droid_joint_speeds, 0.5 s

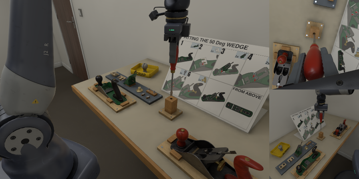R joints 32 30 68 0 82 58, 473 -252 252, 1 0 -100, 100 0 1, 28. Torso joints 524. Base. Camera -90 -360 464, 77 37 -51, 40 -92 -7

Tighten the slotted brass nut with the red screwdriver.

[0.03, -0.08, 0.01, -0.01, 0.04, -0.75, 0.99, 0.000, 0.000, 0.000, 0.000]
